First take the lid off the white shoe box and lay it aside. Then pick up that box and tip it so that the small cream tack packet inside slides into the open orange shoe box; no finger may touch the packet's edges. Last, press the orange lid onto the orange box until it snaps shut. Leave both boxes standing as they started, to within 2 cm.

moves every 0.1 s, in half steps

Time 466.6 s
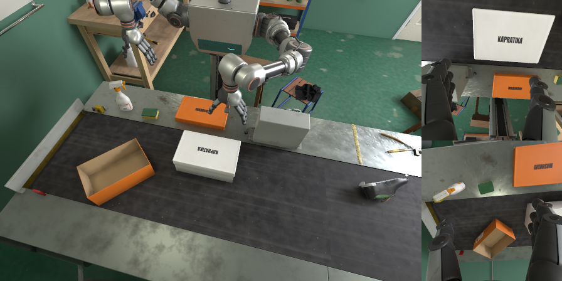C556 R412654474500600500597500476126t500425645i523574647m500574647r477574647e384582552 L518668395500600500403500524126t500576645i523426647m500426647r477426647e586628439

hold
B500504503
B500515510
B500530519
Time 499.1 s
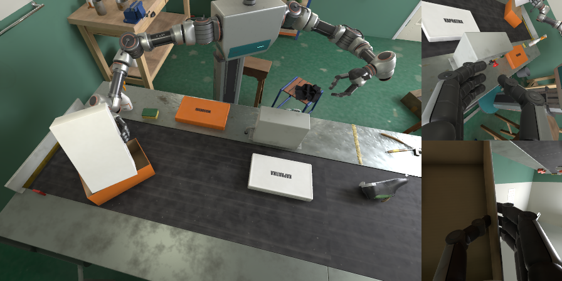C556 R404686376560509420579508560000t500492643i523508646m500507646r477505645e399653498 L654680447419554477445446564019t500519645i523482647m500482647r477482647e699668541

R529490456531506519500
R531492456531506521500i500485493
R531496458531504521500
R534496461531504521500
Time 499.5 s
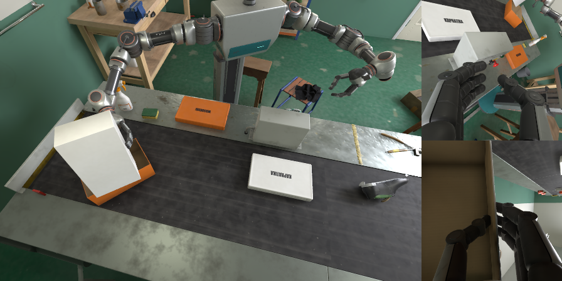C556 R411685366552539424581506559000t500492644i523508646m500507646r477505645e400648491 L654680447419554477445446564019t500519645i523482647m500482647r477482647e699668541

R539496472531502521500
R543492486529500523500
R548488505529498523500
R553484520529494523500
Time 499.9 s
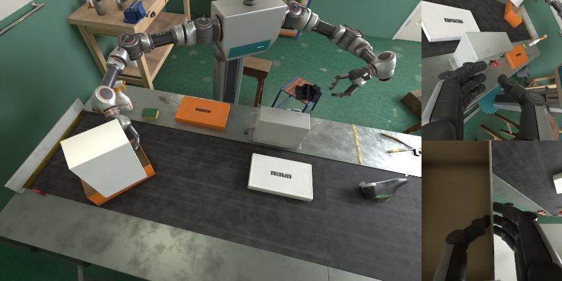C556 R421683363544562435580506560000t500491644i523508646m500506646r477505645e402646484 L654680446419554477445446564019t500519645i523482647m500482647r477482647e699668541

R556484531529492525500
R559484536528490527500
R561486536528490527500
R563490536526490526500
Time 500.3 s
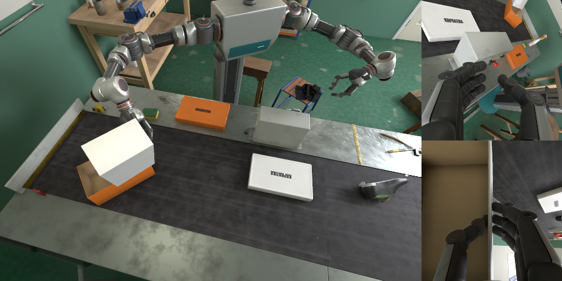C556 R433680370533581452575508566000t500491644i523507646m500506646r477505645e404645480 L654680447419554477445446564019t500519645i523482647m500482647r477482647e699668541

R565496536526488528500
R565498536524486528500
R567502537524486528500
R567508539522486530500
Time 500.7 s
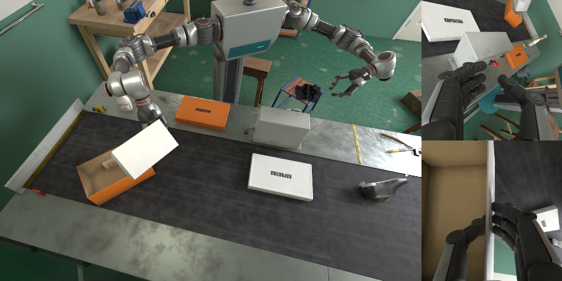C556 R444680377520592467568510572000t500491644i523507646m500506646r477505645e408644472 L654680447419554477445446564019t500519645i523482647m500482647r477482647e699668541

R567512539522486530500
R569514539520486529500
R569518539519486531500e534488451 Le500502500
R569520539519484531500e538488449
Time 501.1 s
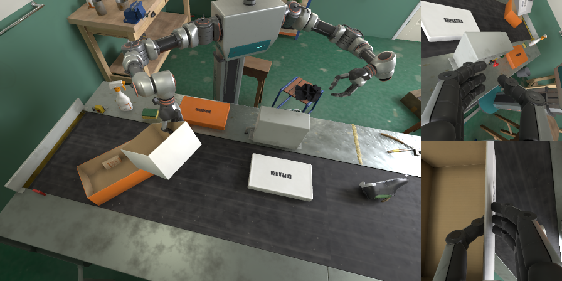C556 R460684387498599484557514581000t500491644i523507646m500506646r477505646e414643462 L654680447419554477445446564019t500519645i523482647m500482647r477482647e699668541

R571522537517484531500e543492448
R573528540515484531500e549494445
R573530540515484531500
R573532540513484530500
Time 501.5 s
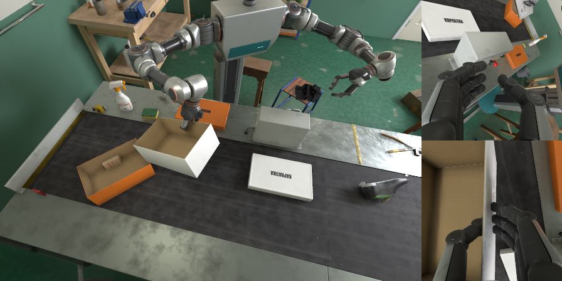C556 R473688394479598493545516588000t500491644i523506646m500506646r477506646e425642451 L654680447419554477445446564019t500519645i523482647m500482647r477482647e699669541

R576542542513482530500e566498443
R578552545512482528500e576486443
R574562542510484526500e579474448
R568570541508484524500e585476450
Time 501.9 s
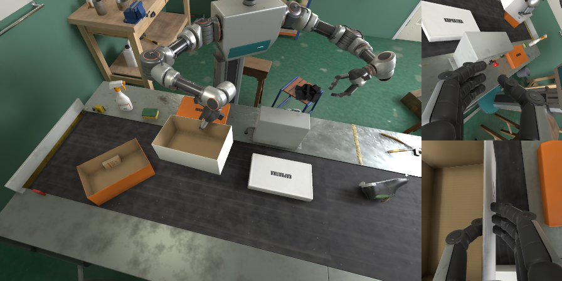C556 R491700405456590498528516595000t500491644i523506646m500506646r477506646e441639438 L654680447419554477445446564019t500519645i523482647m500482647r477482647e699669541

R559578536505486519500e586482457
R548588530504490515500e579502464
R531592519503494509500
R519594511504496503500
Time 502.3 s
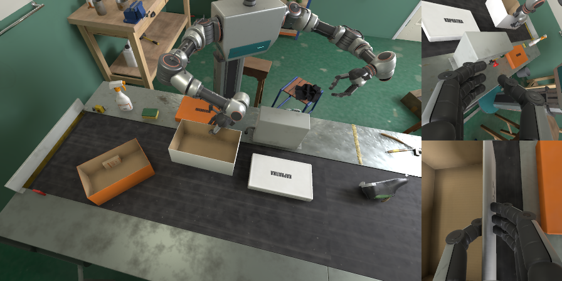C556 R502719411446584497518515597000t500491644i523506646m500506646r477506646e458640430 L655680447419554477445446564019t500519645i523482647m500482647r477482647e699669541

R505590505508502499500
R500580502515506496500
R500562500515506494500
R500544500511504496500
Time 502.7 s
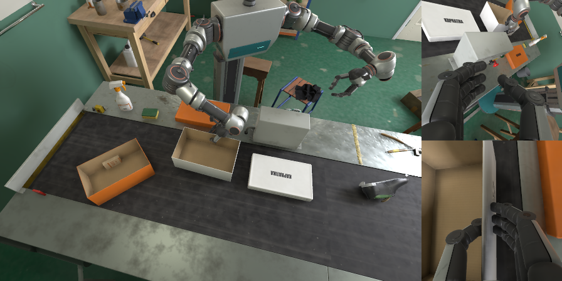C556 R502737412447584507521506598000t500491644i523506646m500506646r477506646e462650428 L654680447419554477445446564019t500519645i523482647m500482647r477482647e699669541

R500532500509504497500
R500528500507502497500t500517491i500491496m500491496r500491496
R500516500t500506498i500497499m500497499r500497499
Rt500499500i500500499m500501500r500501500
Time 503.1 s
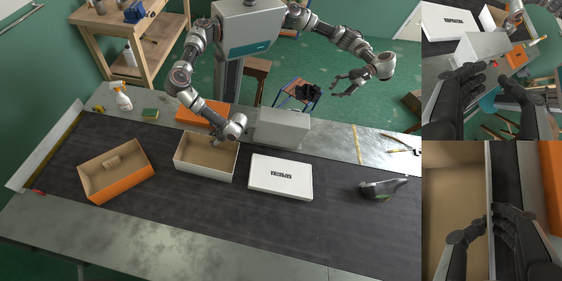C556 R502742412448585512523500597000t500491644i523507646m500506646r477506646e463654428 L654680447419554477445446564019t500519645i523482647m500482647r477482647e699669541

R500500500500500500500t500498500i500501500m500501500r500502500
Rt500498500i500501500m500502500r500502500
Rt500498500i500502500m500502500r500503500
Rt500494500i500506500m500506500r500506500
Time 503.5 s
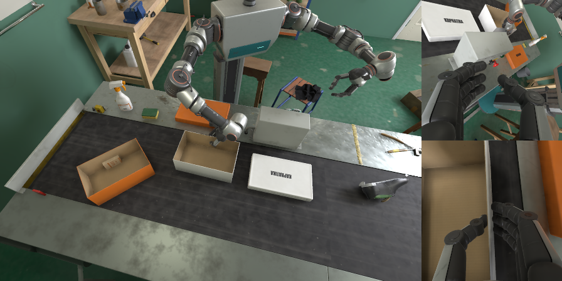C556 R502743412448585512523500597003t500488645i523508646m500508646r477508646e463654428 L654680447419554477445446564019t500519645i523482647m500482647r477482647e699669541

Rt500492500i500509500m500509500r500509500
hold
Rt500496500
Rm500503500r500503501
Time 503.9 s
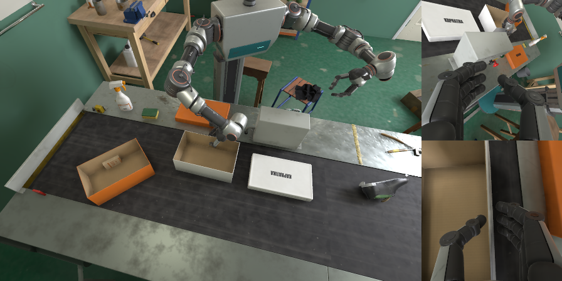C556 R502742412448585512523500597018t500481645i523517646m500517646r477517646e463654428 L654680447419554477445446564019t500519645i523482647m500482647r477482647e699669541

hold
R500494500t500497500i500503500m500503500r500503500
R500470500
R500444500i500503500r500502500
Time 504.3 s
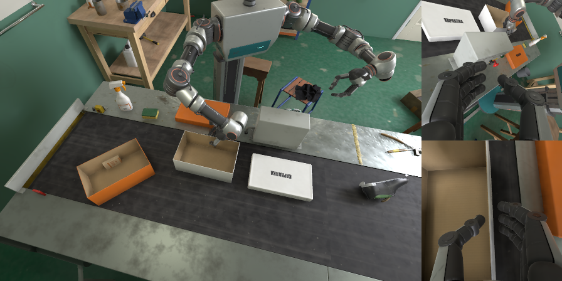C556 R502740412448585512523500597022t500479645i523519646m500519646r477519646e462653428 L654680447419554477445446564019t500519645i523482647m500482647r477482647e699669541

R500420500t500495500i500505500m500505500r500505500
R502406500t500497500i500503500m500503500r500503500e483448503 Le500498500
R510400502500494500500t500492500i500507500m500508500r500508500
R521402505500486500500t500498500i500502500m500502500r500502500e506442501
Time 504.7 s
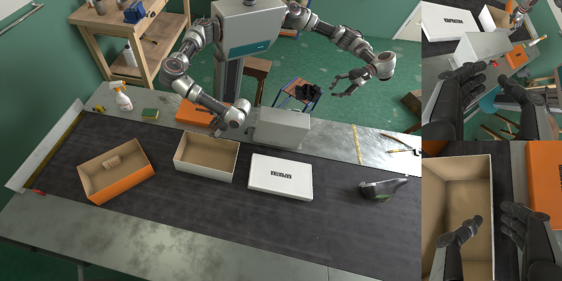C556 R503720412449585510521501598030t500475645i523523646m500523646r477523646e459642429 L654680447419554477445446564019t500519645i523482647m500482647r477482647e699669541

R539416510498478500500t500493500i500507500m500507500r500507500e523438497
R553432512496470499500t500498500i500502500m500502500r500502500e537436496
R559448513496466499500t500492500i500507500m500507500r500507500e543448495
R561460514496464497500t500498500i500502500m500502500r500502500e545464495
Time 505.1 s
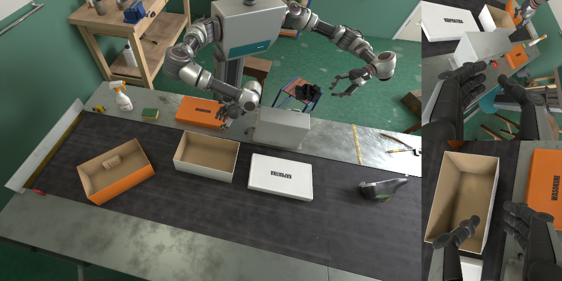C556 R515704415449586495496504600043t500469645i523529647m500530647r477529647e465630429 L654680447419554477445446564019t500519645i523482647m500482647r477482647e699668541

R559466513496464497500t500493500i500507500m500507500r500507500e541470496
R559466513494464497500t500498500i500502500m500502500r500502500
R558464515494464497500t500493500i500507500m500507500r500507500
R558464515496464497500t500498500i500502500m500502500r500502500
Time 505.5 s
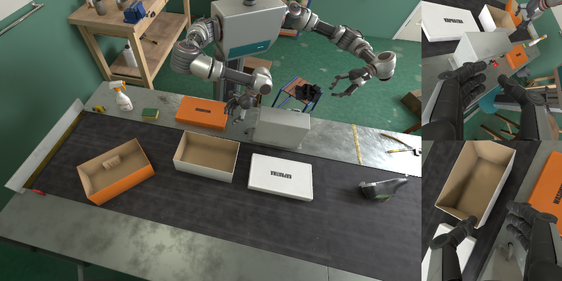C556 R526697417453586480472508596050t500466645i523533647m500533647r477533647e474623428 L654680447419554477445446564019t500519645i523482647m500482647r477482647e699669541

R559466513496464497500t500493500i500507500m500507500r500507500
R559466513494464497500t500498500i500502500m500502500r500502500
R559466513494464497500t500492500i500507500m500507500r500507500
R559466513494464497500t500497500i500502500m500502500r500502500
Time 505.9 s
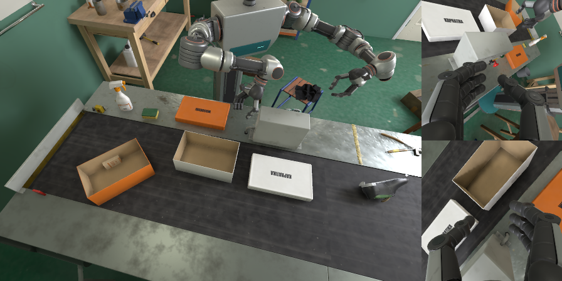C556 R541689420464586463445512582062t500460645i523539647m500539647r477539647e482618429 L654680447419554477445446564019t500519645i523482647m500482647r477482647e699669541

R557466513494464497500t500492500i500507500m500507500r500507500
R557466513496464499500t500498500i500502500m500502500r500502500
R557466513496464497500t500493500i500507500m500507500r500507500e531470511
R557466513494466497500t500497500i500502500m500502500r500502500
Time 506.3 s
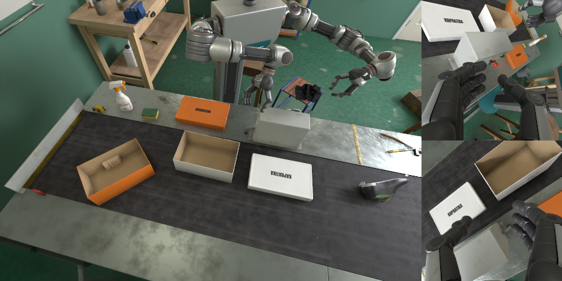C556 R554681423477584452425516564071t500455645i523544647m500544647r477544647e489612430 L654680447419554477445446564019t500519645i523482647m500482647r477482647e699668541

R557466513494464497500t500492500i500507500m500507500r500507500
R559466513494464497500t500497500i500502500m500502500r500502500
R553470510496466497500t500492500i500508500m500507500r500507500
R545472509496470497500t500492500i500508500m500508500r500508500
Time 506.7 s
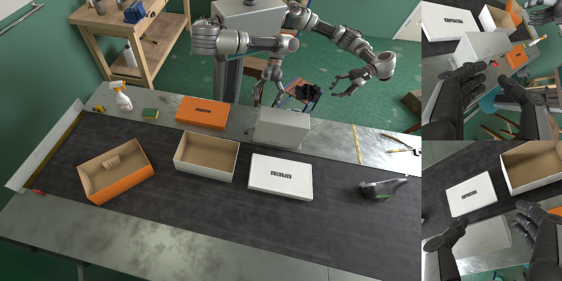C556 R567674425491583445411519542082t500449645i523549647m500549647r477549647e494607432 L654680447419554477445446564019t500519645i523482647m500482647r477482647e699668541

R525482506498482498500i500508500
R510494502
hold
hold
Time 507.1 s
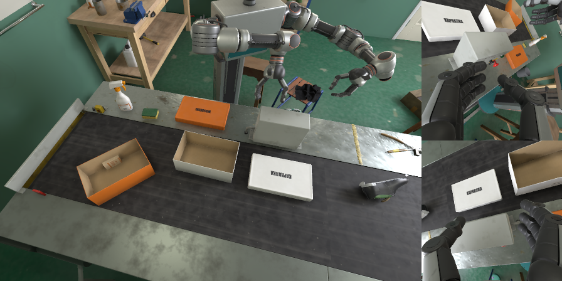C556 R569672426495583444409520537093t500444645i523555647m500555647r477555647e495607433 L654680447419554477445446564019t500519645i523482647m500482647r477482647e699668541

Rr500501500
hold
B499499500
B496495500
B492489501
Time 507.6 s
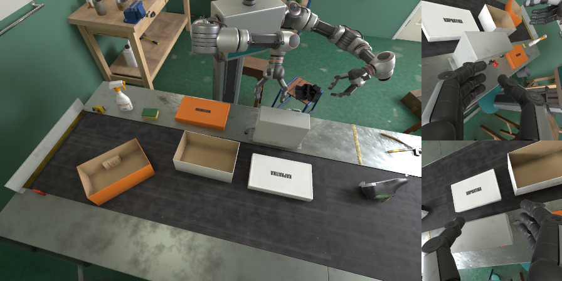C556 R568672426495583444409519537094t500444645i523555647m500555647r477555647e494607433 L653681447419554477445445564019t500519645i523482647m500482647r477482647e698668541

B488482501
B484476502
B480470502
B476465502
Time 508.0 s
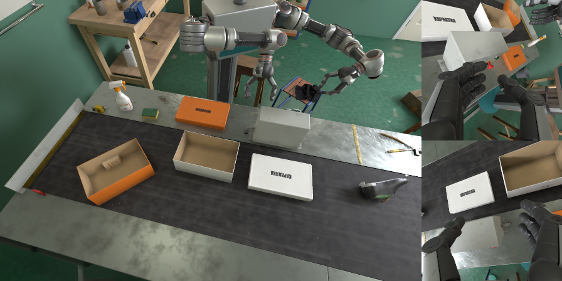C556 R555672429495583444409520537094t500444645i523555647m500555647r477555647e483607436 L640680451419554476445445563019t500519645i523482647m500482647r477482647e687668545

B473461503
B470457503
B467453503
B465449504
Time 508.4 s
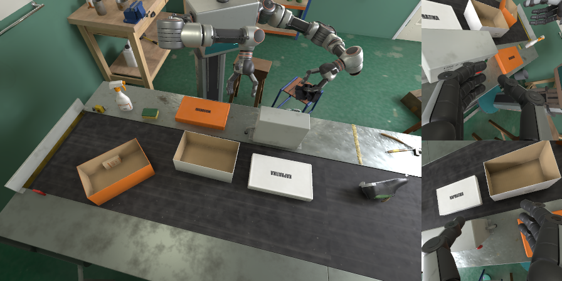C556 R533672435496583444409520536094t500444645i523555647m500555647r477555647e462607440 L618680457419554476445445563019t500519645i523482647m500482647r477482647e665668551

B463447504
B461445504
B460443504
B458442505
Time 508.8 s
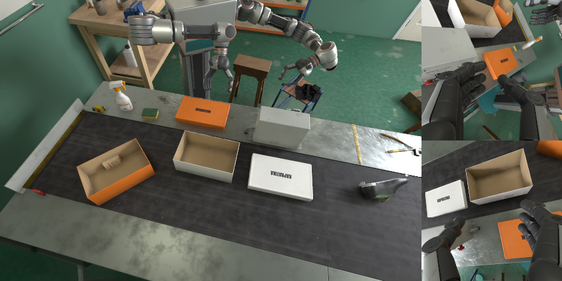C556 R506672442496583444408520535094t500444645i523555647m500555647r477555647e435607446 L590680466420554475444446562019t500519645i523482647m500482647r477482647e636668560

B458442504
B458442504
B458444504
B460445504
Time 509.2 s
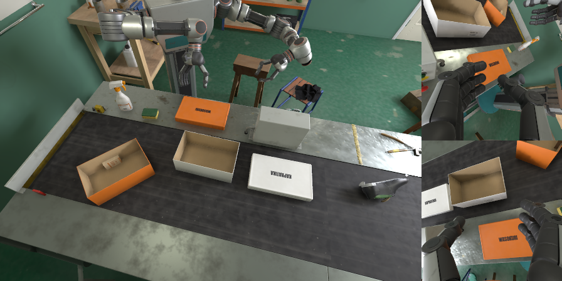C556 R477672450497583444408520533094t500444645i523555647m500555647r477555647e406607453 L561680474420554474443446561019t500519645i523482647m500482647r477482647e606668570

B462447504
B462450504
B464453504
B468456503
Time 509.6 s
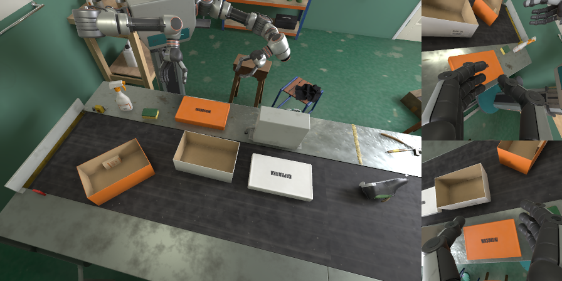C556 R455672456498583444408520532094t500444645i523555647m500555647r477555647e380607459 L539680481421554473442446561019t500519645i523482647m500482647r477482647e579668578

B471461503
B474466503
B478471502
B481476501
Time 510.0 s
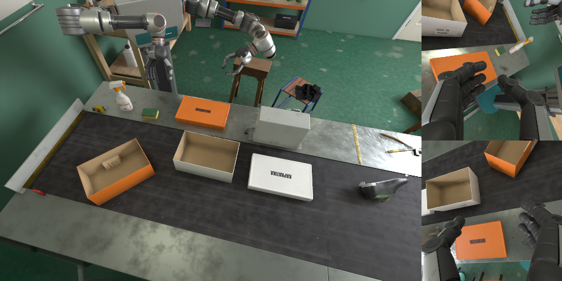C556 R435672461498583444407520532094t500444645i523555647m500555647r477555647e363607463 L519680487421554472442446560019t500519645i523482647m500482647r477482647e560668583

B485482501
B490487501
B495493501
hold
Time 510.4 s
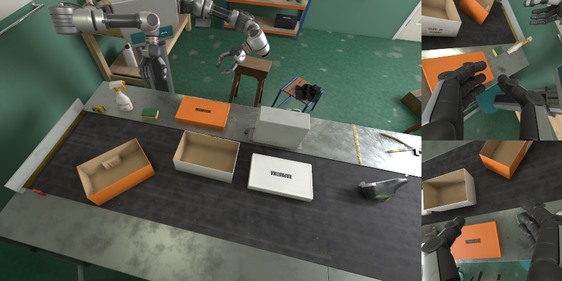C556 R429672462499583444407520531094t500444645i523555647m500555647r477555647e355607465 L513680489421554472441446560019t500519645i523482647m500482647r477482647e553668586

hold
hold
hold
hold
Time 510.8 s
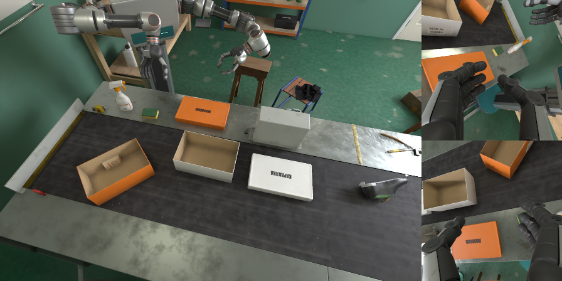C556 R430672462498583444407520531094t500444645i523555647m500555647r477555647e356607465 L514680489421554472442446560019t500519645i523482647m500482647r477482647e553668586

hold
hold
hold
R500504500 L500504500
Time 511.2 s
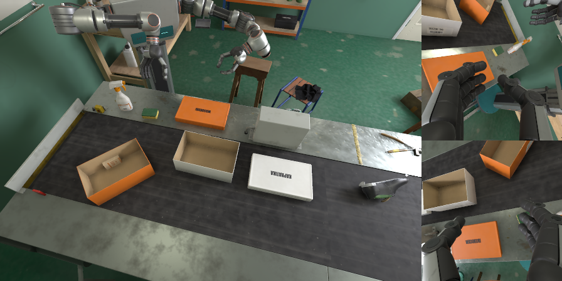C556 R430672462498583444407520531094t500444645i523555647m500555647r477555647e356607465 L514680489421554472441446560019t500519645i523482647m500482647r477482647e553668586

R500514500e500514500 L500514500e500514500
R500530500e500532500 L500530500e500532500
R500544500e500544500 L500546500e500544500
R500554498e502548498 L500554498e500548502
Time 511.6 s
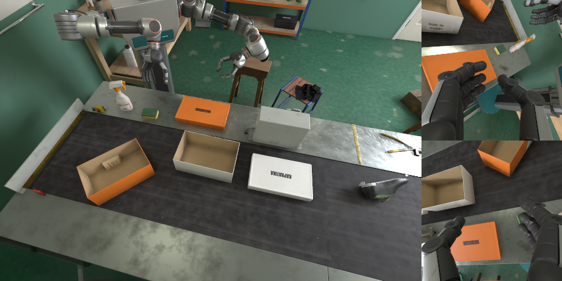C556 R430680462498583444407520531094t500444645i523555647m500555647r477555647e356613465 L514688489421554472441446560019t500519645i523482647m500482647r477482647e553674586

R500550500e502546498 L500550500e500544500
R500542500e500540500 L500542500e500540500
R500538500e500538500 L500538500e500540500
R500538500e500540500 L500538500e500540500
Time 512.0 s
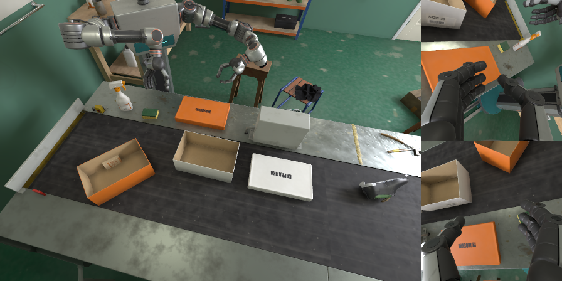C556 R430689462498583444407520531094t500444645i523555647m500555647r477555647e356622464 L514697489421554472441446560019t500519645i523482647m500482647r477482647e553684586

R500530500e498536502 L500530500e500536498
R500516500e497522503 L500516500e500524498
hold
hold
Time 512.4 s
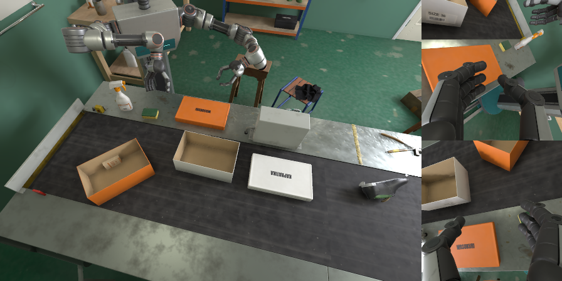C556 R430693462499583444407520531094t500444645i523555647m500555647r477555647e356627465 L514701488421554472441446560019t500519645i523482647m500482647r477482647e553689586

hold
hold
R505474505 L505506497
R510442510500498500500t500499500m500501500 L507510495
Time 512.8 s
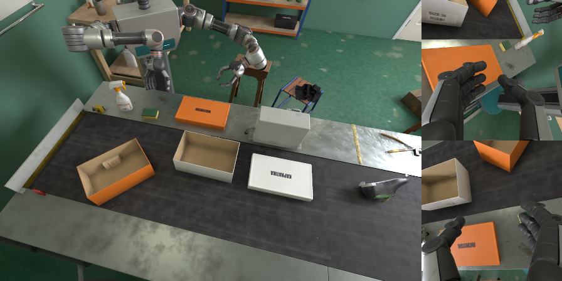C556 R430691462498583444407520532094t500444645i523555647m500555647r477555647e356626465 L514701488421554472441446560019t500519645i523482647m500482647r477482647e553689585

R513418515498496502500 L510512494
R517408518498496502500t500498500i500501500r500501500 L512516492
R522404523498496502500m500501500 L516520491
R527404528496494501500t500498500i500502500m500502500r500502500 L521526486
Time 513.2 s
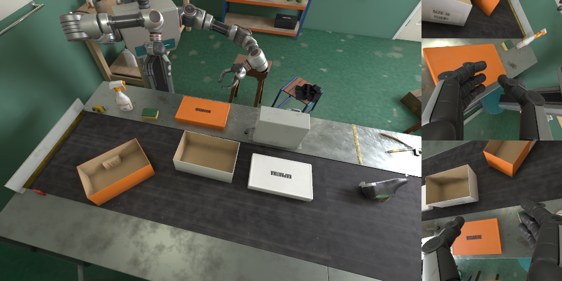C556 R435669467500582442406519528096t500442646i523556647m500556647r477556647e357617470 L518705486421554472442445560019t500519645i523482647m500482647r477482647e552690584

R536416541496492501500e530448541 L529538480
R548440554493490503500t500497500i500503500m500503500r500503500e541438556 L534548475
R551494556491488502500e553460547 L539552474
R550548554493488503500e562494524 L538550476
